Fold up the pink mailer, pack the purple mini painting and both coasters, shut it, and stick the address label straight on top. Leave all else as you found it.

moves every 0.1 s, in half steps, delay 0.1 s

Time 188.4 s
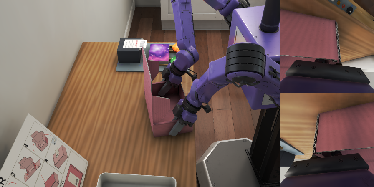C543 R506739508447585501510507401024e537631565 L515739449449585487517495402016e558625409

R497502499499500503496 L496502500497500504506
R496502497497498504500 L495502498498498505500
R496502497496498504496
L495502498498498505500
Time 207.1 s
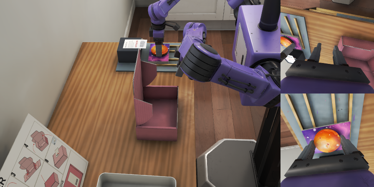C543 R509732577500600500489500401094e576651621 L527716514476596516485513402014e530639428

R523458520500500513500 L433534643485496501500e483540663
R534442546503500523500 L431538653485494501500e497550674
R535450579503500528500 L432536655486494503500e511570674
R526472606504500530500 L443530631490496503500e518572648
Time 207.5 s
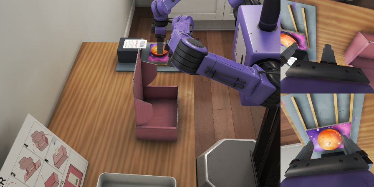C543 R513726582492600501489500401094e589656627 L516721537476597507488504401000e529648455

R513494625504500530500 L462520586495498503500
R505504614504500525500
R502504575 L495502512
hold
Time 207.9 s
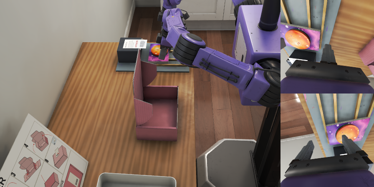C543 R515724600476597502490499401094e607676632 L510725551475597502490499401000e531654467

R501500511
hold
hold
R500500500500500500460
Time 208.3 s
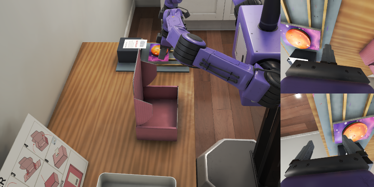C543 R515724603475597503489500401094e607677631 L510725551474597503490500401000e531654467

R500500500500500500460
R499500498500500500460
R500500500500500500460
R500500500500500500460
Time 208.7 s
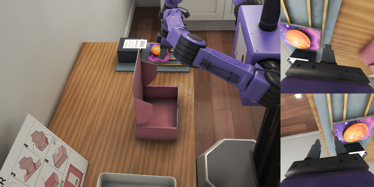C543 R515724603475597503489500401017e607677631 L510724551474597503489500401000e531654467

R502500499500500500483
R499500498 L500502500
R495514498 L495514503
R489528496501500502500 L489528505
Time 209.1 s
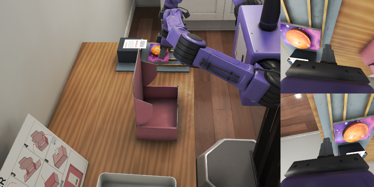C543 R515724603475597503489500401000e607677631 L510725551474597503489500401000e531654467

R487542496 L487542509
R484546495 L485548510
R484548495 L485548510e497538517
R484546495 L485546510501502502500
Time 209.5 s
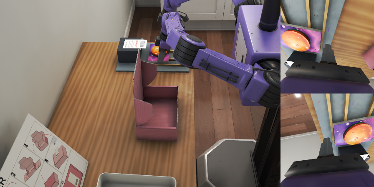C543 R513731602474597503489500401000e605674631 L508731552475597503490500401000e531659470

R487536488 L490534516
R492520479 L495520521
R496508475 L501506524
R499502476 L504502522500500500500
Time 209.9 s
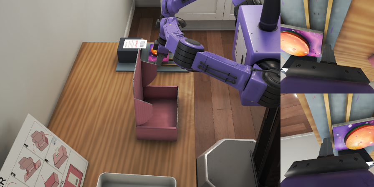C543 R511736600474597503489500401000e601670631 L506737555474597503489500401000e532663473

L504500516
R500498491
hold
hold
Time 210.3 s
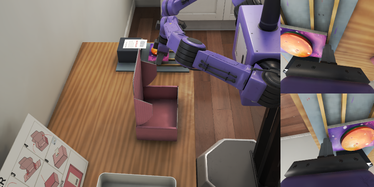C543 R511736599474596504489501401000e600669631 L506737557474597502489499401000e533663475

R503486492 L505486506
R511468490 L513468504
R534438479 L537438493e498454479
R559416462 L562416476e496434464
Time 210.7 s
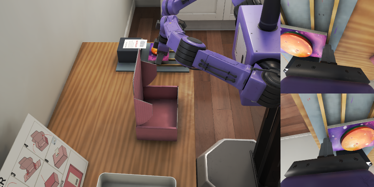C543 R511734599474597504489501401000e602671631 L507734556474597502489499401000e533660474

R563416433 L567414446e488426436
R554428406 L557428422e484428414
R534450380 L537452394e479440394
R519468363 L521468376e480450378
